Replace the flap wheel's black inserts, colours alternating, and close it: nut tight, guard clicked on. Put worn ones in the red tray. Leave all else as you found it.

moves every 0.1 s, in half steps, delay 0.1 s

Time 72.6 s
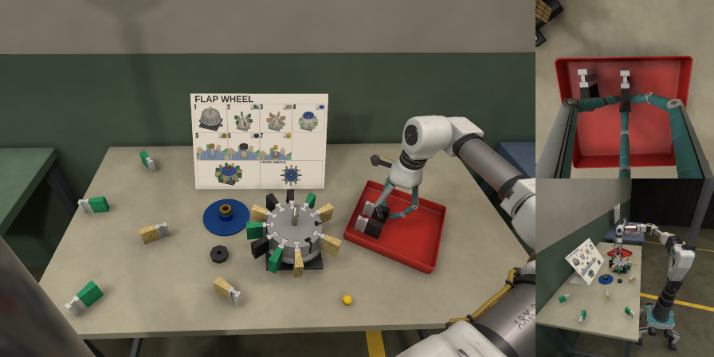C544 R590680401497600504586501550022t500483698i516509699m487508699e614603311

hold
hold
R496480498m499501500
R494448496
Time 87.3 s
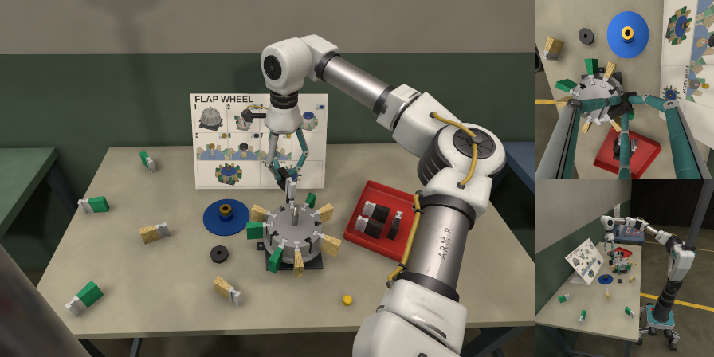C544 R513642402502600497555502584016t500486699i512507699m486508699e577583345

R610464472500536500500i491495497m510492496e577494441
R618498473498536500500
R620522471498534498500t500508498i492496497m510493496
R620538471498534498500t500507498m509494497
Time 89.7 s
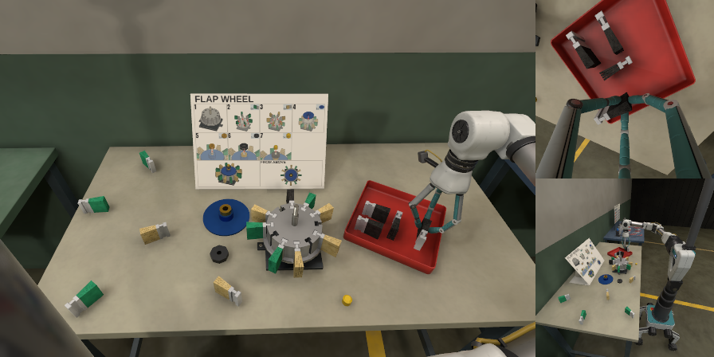C544 R607668381498600496600502502017t500485699i512507699m486508700e621601295

R494552500502498500500
R494546498502498500500t500507498
R494536498i494496498m509493497
R496520498
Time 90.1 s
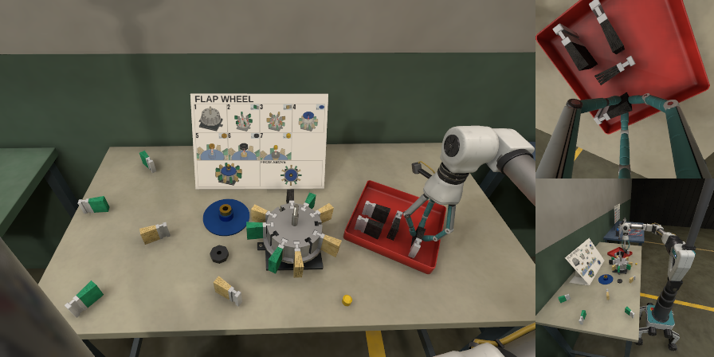C544 R607678381498600497600502503017t500485699i512507699m486508700e621603295

hold
hold
R498498498
Rt500506498i495497498m508494497
hold
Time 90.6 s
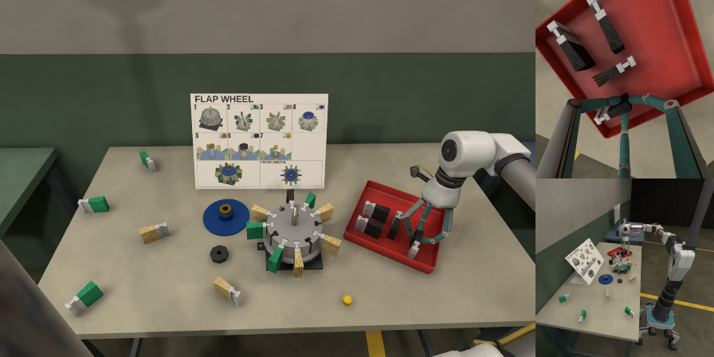C544 R606680381498600497600502503017t500485699i512507699m486508700e622604294

Rt500503499i498498499m504497498
Rt500501500i499500500m500499500
Rt500499500i501500500m499500500
Rt500498500i501501500m499501500
Rt500498500i502501500m498501500
Rt500497500i503502500m498501500
Rt500495500i506503500m496502500
Rt500495500i505503500
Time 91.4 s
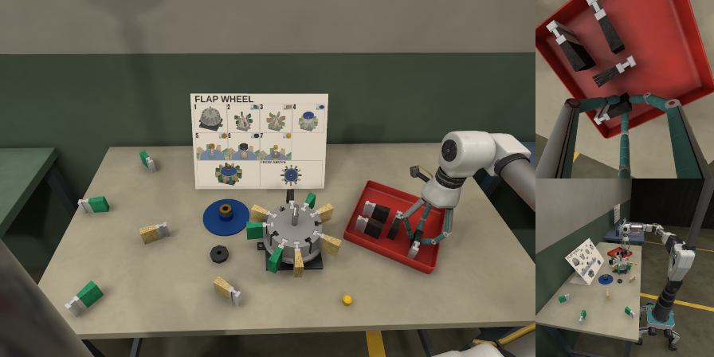C544 R607680381498600497600502503022t500483699i514508699m484509700e622604295

hold
hold
R494478498
R490444499
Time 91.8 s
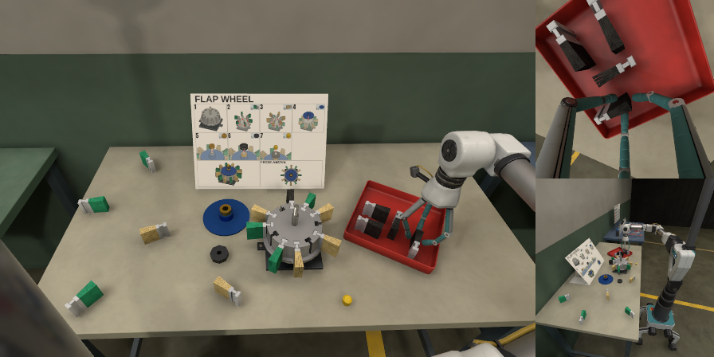C544 R606680381498600497600502503033t500477700i520511699m480511700e621604295

R467424508502496500500
R431426517502488500500
R398442526500482498500e480472553
R381452533500478498500e473468564
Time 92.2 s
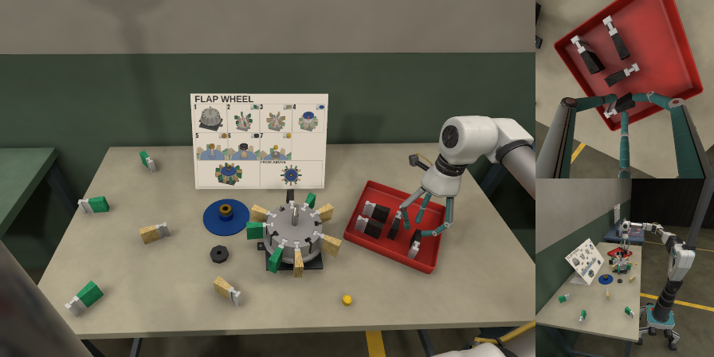C544 R601669382498600498600502506033t500477700i520511699m480511700e621602297

R375456535500478500500e467468570
R373458535500478500500
R371460535502478500500
R371464537502478500500
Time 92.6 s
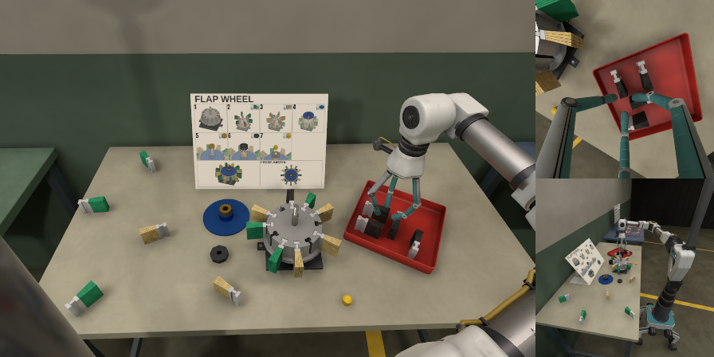C544 R583662388499600498598501518033t500477700i520511699m480511700e615596309

R371472537502478500500
R369480536502478500500
R369486536502478500500e436482575
R367490536502478502500e430480575
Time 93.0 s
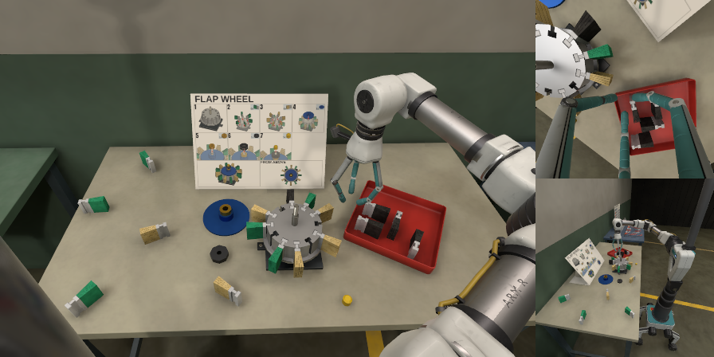C544 R556656396500600499594500533033t500477700i520511699m480511700e605592323

R369490536502478502500
R369492534502478500500
R383500531502480500500
R408520523502484500500
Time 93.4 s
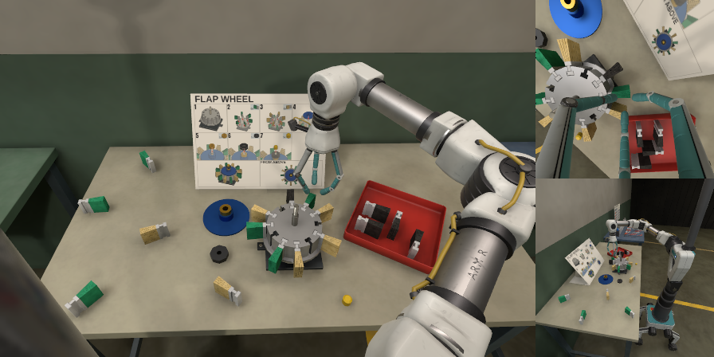C544 R533655403500600499589500546033t500477700i520511699m480511700e591589337

R443536514
R474544504502496502500
R492546499
R500548496
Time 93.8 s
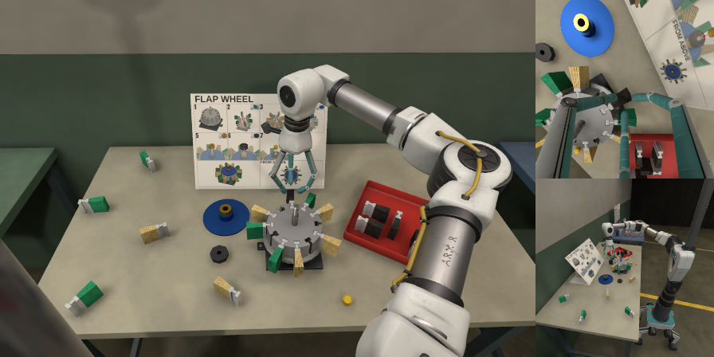C544 R520660407500600499585500552033t500477700i520511699m480511700e583591344

R500538498
R498522498
hold
hold
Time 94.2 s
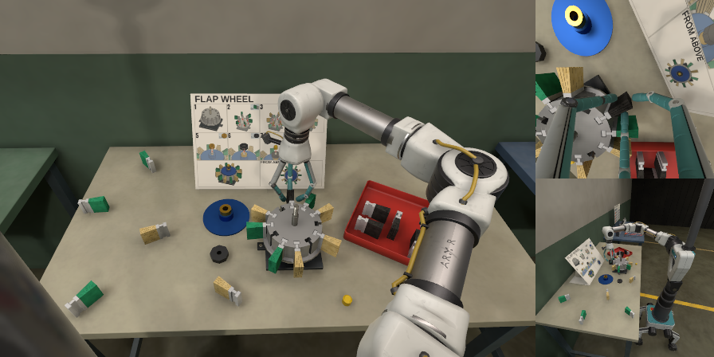C544 R520668407499600500585501552033t500477700i520511699m480511700e584594344

hold
Rt500505500i496498500m505497500
hold
Rt500505500i496498500m505497500
Rt500504500i496498500m504498500
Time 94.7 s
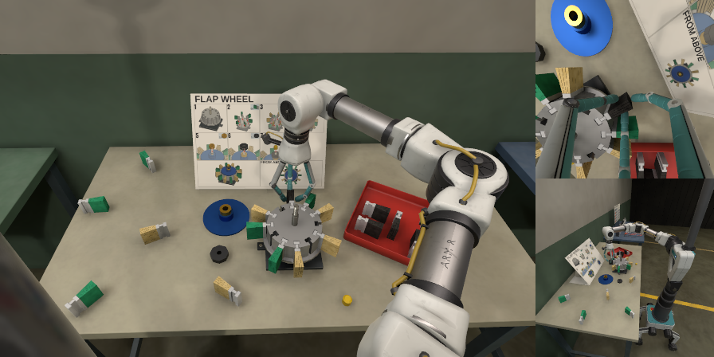C544 R520668407499600500585501552025t500481700i517510699m484509700e584594344

Rt500504499i496498499m505497498
Rt500512496i486492495m516491494
Rt500519493i477487490m525486489
Rt500517494i479488491m523486490
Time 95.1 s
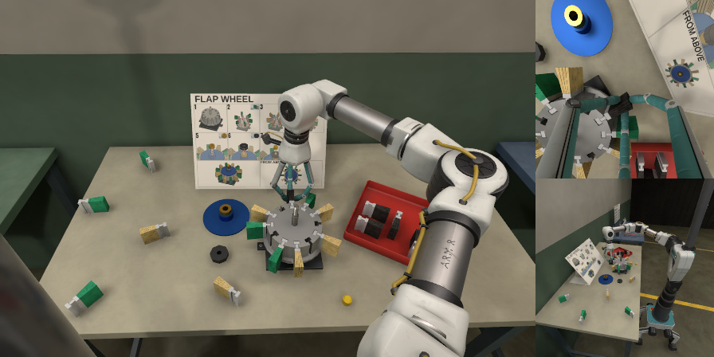C544 R520668407499600500585501552018t500485699i514508699m487508699e584594344

R498492498498500498500t500515495i481489492m520487491
R498482498494500498500t500514495i483490493m519488492
R496470500492500499500t500513495i484491493m518488492
R498458500i485491494m517488493
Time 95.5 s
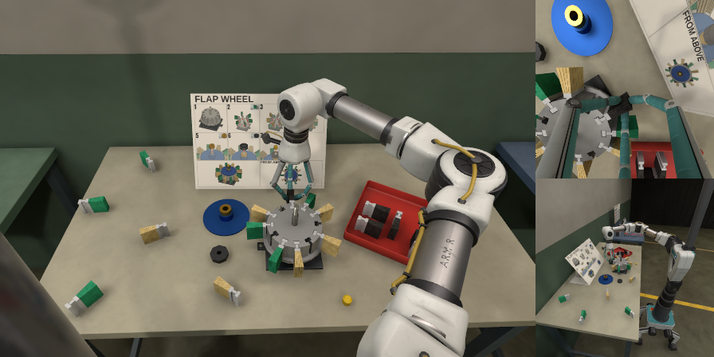C544 R520667407500600499585501552016t500485699i512507698m488508699e583594344

R498450498m517488492
R498444496t500514495i483491493m519487491
R498440496t500515495i482490493m520486491e496470496
R504432498i481489492m521486490e496470496
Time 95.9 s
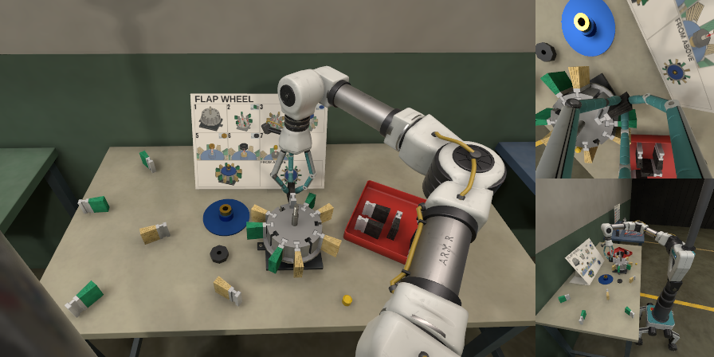C544 R520659407500600496585502552016t500485698i512507698m488508699e581591345

R528440502500518500500e509476491
R568458505500552500500
R604480510500582500500
R624492511500596498500
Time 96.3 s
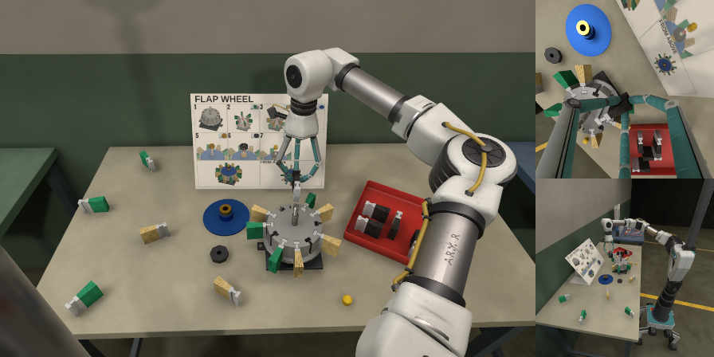C544 R525649408499600496591502542016t500485698i512507698m488507699e583586342

R628502511500600498500
R628506511500602498500
R626514511500602500500
R624520511500602500500m520485491
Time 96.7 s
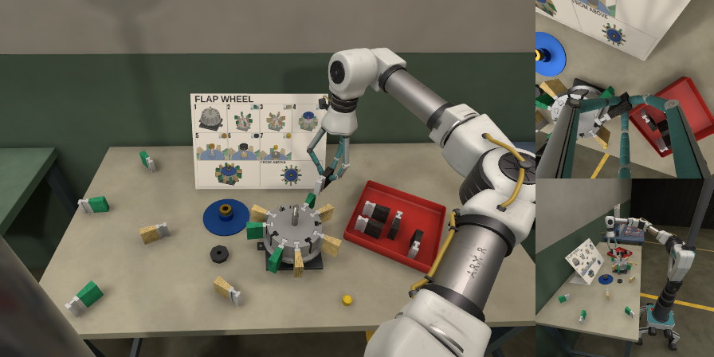C544 R548650410497600497598502481016t500485698i512507698m488507699e593588335

R622530511500602498500e537514467
R620536511500600498500e530514470
R620538511500600498500i482490493
R620540509500602498500
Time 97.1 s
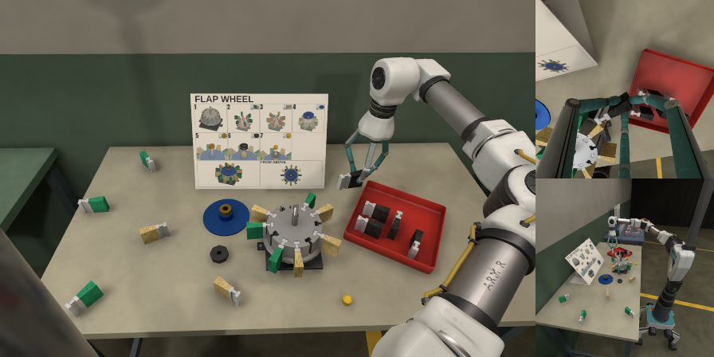C544 R568654413496600499573502432016t500485698i512507698m488507699e600590328

R612544508500596498500
R598550507500582498500
R572544505500558498500
R538526501502532498500
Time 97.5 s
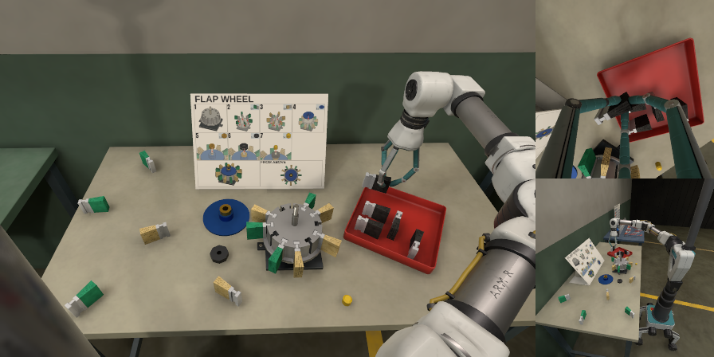C544 R591663415496600501514501401016t500485698i512507698m488507699e604594325

R512508499502512498500
hold
hold
hold
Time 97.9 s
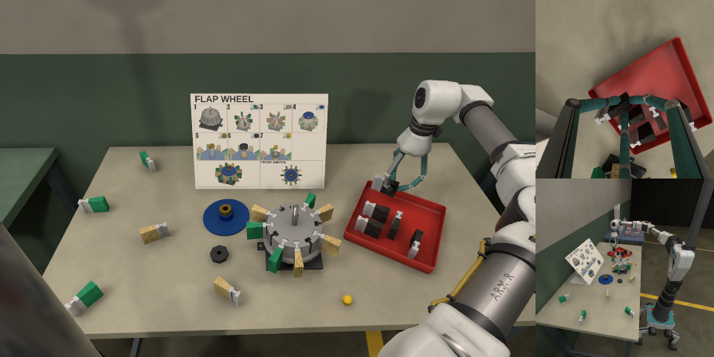C544 R597667416497600502500502400016t500485698i512507698m488507699e605596324

R496516498
R498536498498498500500
R498552498
R498552500498498500500
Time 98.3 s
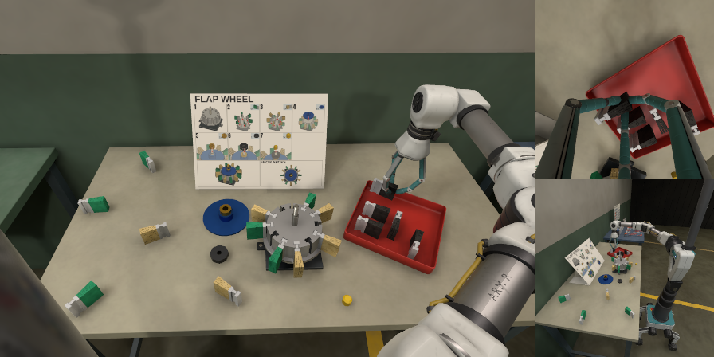C544 R597672416497600501501501400016t500485698i512507698m488507699e605597325

R498542498
R498528498498500500500
R498512498
hold
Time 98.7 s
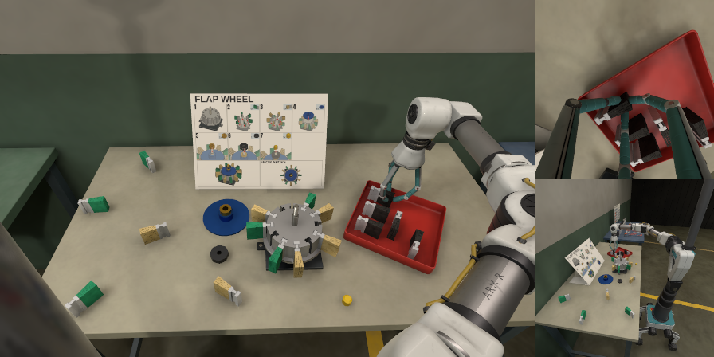C544 R597679416497600500501500400016t500485698i512507698m488507699e604601326

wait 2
R498498496t500507498i491495497m510492496
Rt500499500i500500501m500500501
Ri501500500m499500500
Rt500499500i501501500m499501500
Rt500499500i502501499m499501499
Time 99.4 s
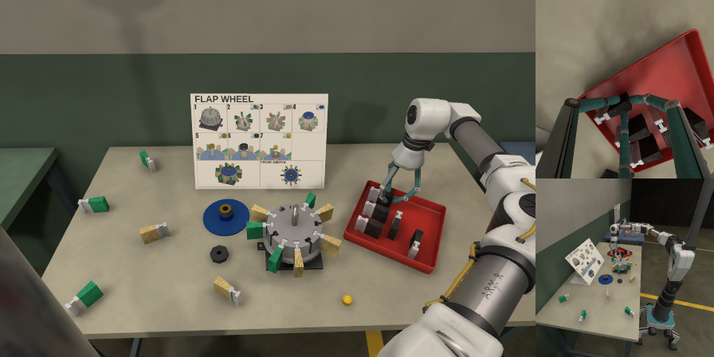C544 R597680416497600499501499400020t500483699i513508699m486508700e604601326

Rt500498500i502501500m498501500
Rt500494500i505503500m495503499
Rm495503500
Rt500497501i504502501
hold
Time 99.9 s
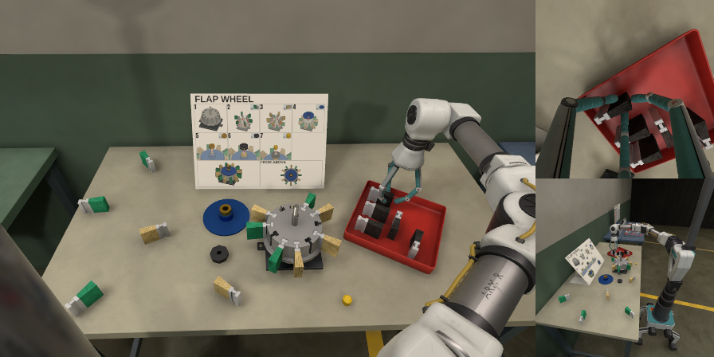C544 R597680416497600499501499400030t500478699i518511699m481511699e604601326

R496478498
R492446495502500500500
R475422484504496500500
R446420466504488498500e516464475
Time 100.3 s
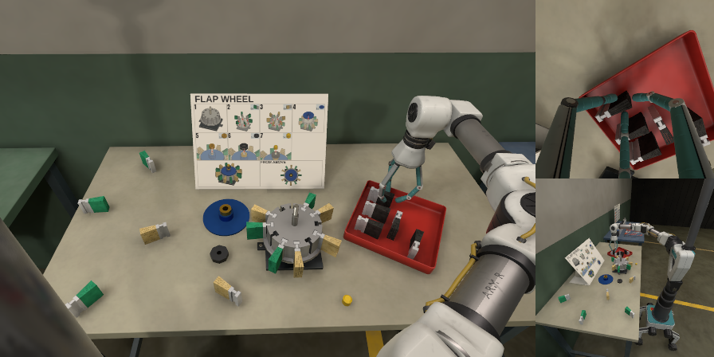C544 R597678416497600499501499400033t500477700i520511700m480511699e604600326

R419430450504482498500
R402438443504478500500
R394442438502476500500
R394444436502476500500
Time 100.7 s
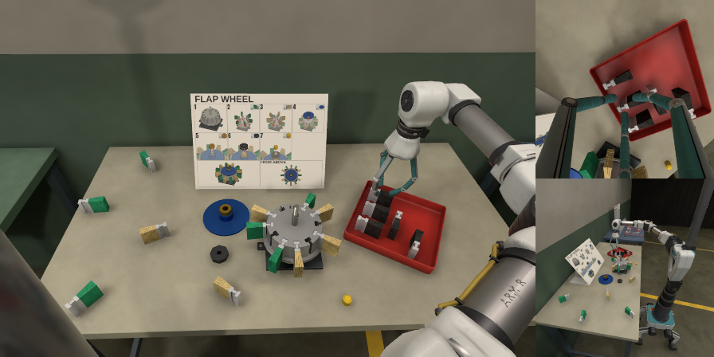C544 R585664409498600503510503401033t500477700i520511700m480511699e608594320

R394446436502476500500
R394446436502476502500
R394446436502476502500
R394446438502476502500e496480500
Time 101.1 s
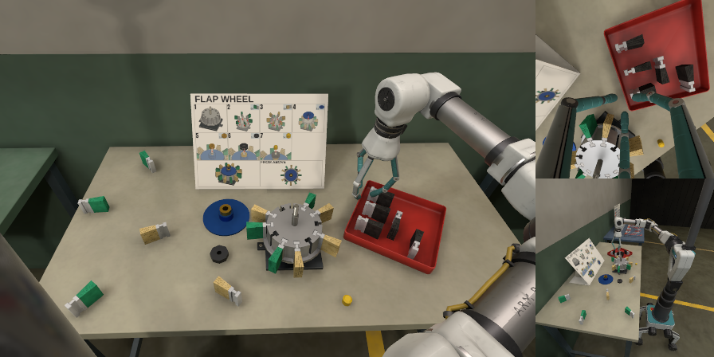C544 R566654398497600505525505403033t500477700i520511700m480511699e610591316

R394446436502476502500e492474503
R394446436502476502500
R392452436502478502500
R390462436502478502500
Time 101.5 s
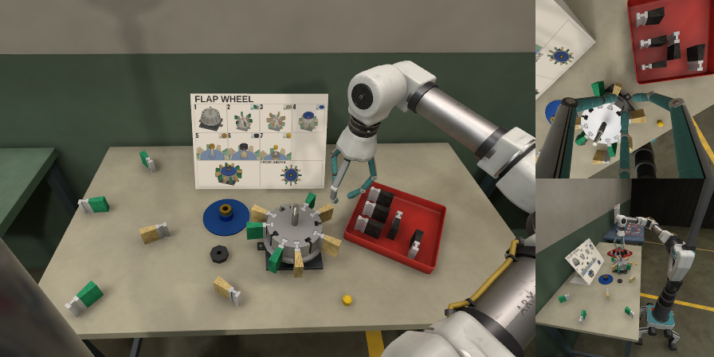C544 R549646388496600506538507408033t500477700i520511700m480511699e608587317

R389474434502476502500
R389484432504476502500
R387494431504476502500e470482530
R387504431502476502500e465480534
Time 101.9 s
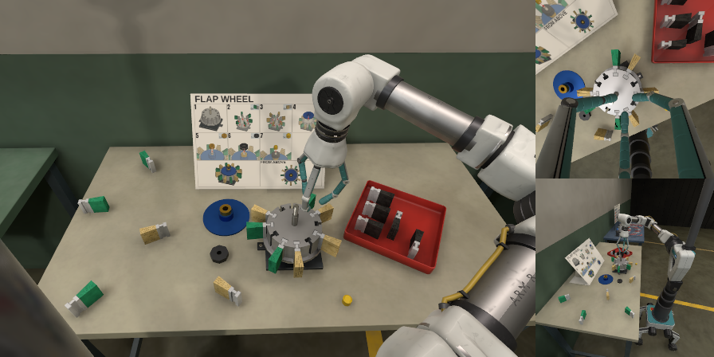C544 R527640375494600508552510415033t500477700i520511700m480511699e604583322

R389516434502476502500
R392532436502476502500
R396548438502478504500
R400558438502478504500
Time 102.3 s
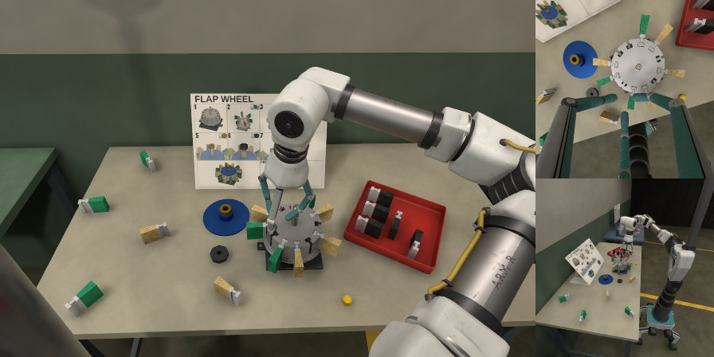C544 R509641365493599509563511423033t500477700i520511700m480511699e595579330

R402566439502476504500e446508548
R404570441504476504500
R408574443504476504500
R414580447504476504500
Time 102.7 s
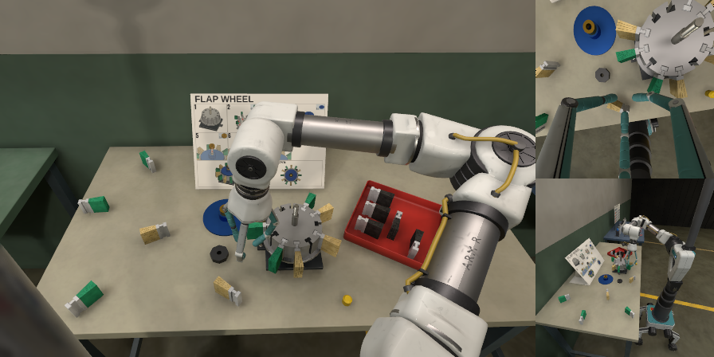C544 R491653354490599509573513433033t500477700i520511700m480511699e584580339

R431568459502480502500
R460540475
hold
hold
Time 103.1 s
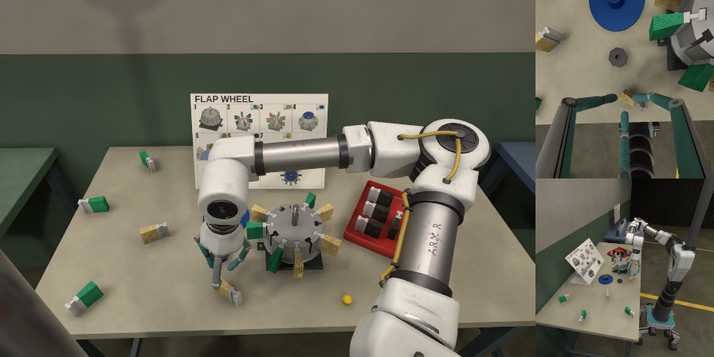C544 R476666346488599509582515444033t500477700i520511700m480511699e572583348

R500498498
hold
R496508498t500498500i502501500m498501500
R496524498
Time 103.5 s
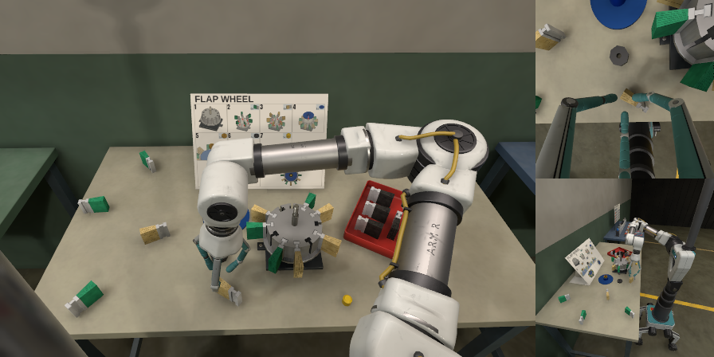C544 R476667346487599509582516445033t500477700i520511700m480511699e572584348

R496540498
R498548498
R498548498
R498548498e506522504
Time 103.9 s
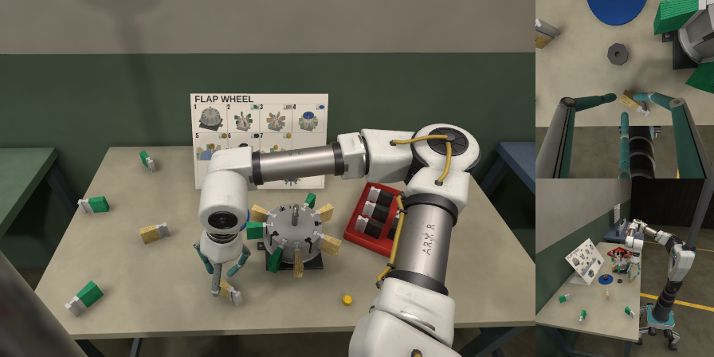C544 R476673346487599509582516445037t500475700i522512700m478512700e572587349

R498540498
hold
hold
hold
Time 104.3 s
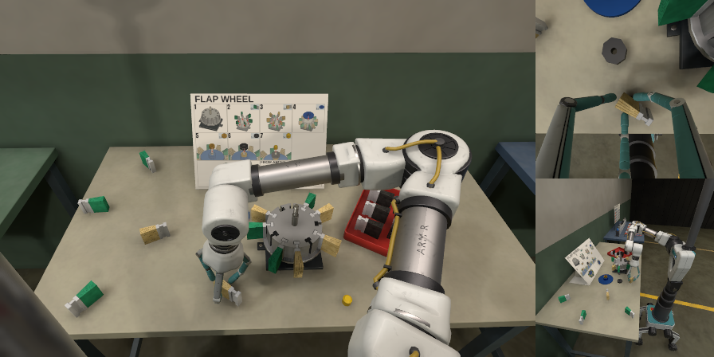C544 R476680346487599509582516444037t500475700i522512700m478512700e571590350

hold
Rt500509500i490494500m510494500
hold
hold
Rm504498500
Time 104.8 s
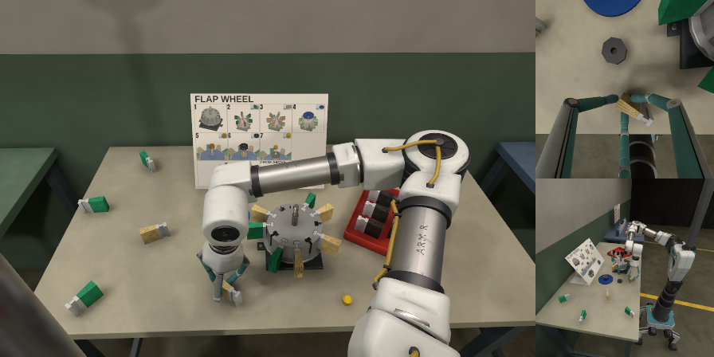C544 R476680346487599509582516445022t500482700i515508700m485508700e571590350

Rt500503499i495498499m506497499
Rt500505498i492497498m508496498
Rt500506498i490496497m510495497
Rt500507498i489495496m512495496
Ri487494495m513494495
Ri486494495m515494495
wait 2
R498468498
R498436498500500502500
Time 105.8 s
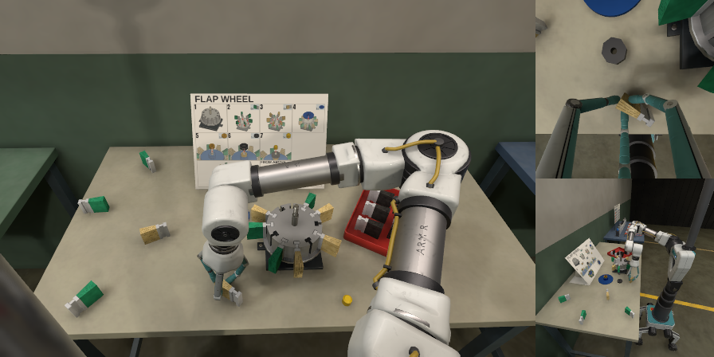C544 R476680346487599509582516444018t500484699i513507700m487507700e571590350

R498412498
R502406500500494500500
R515402515500462498500
R530400530500426498500e553488466
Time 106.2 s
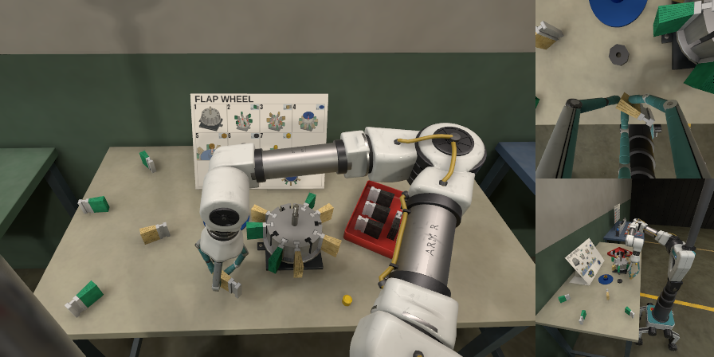C544 R476667346486599509582516445017t500484699i513507700m487507700e573585348

R551412546500400500500e565510461
R564430559498390500500e565520465
R575454570500386500500
R579476572500386498500
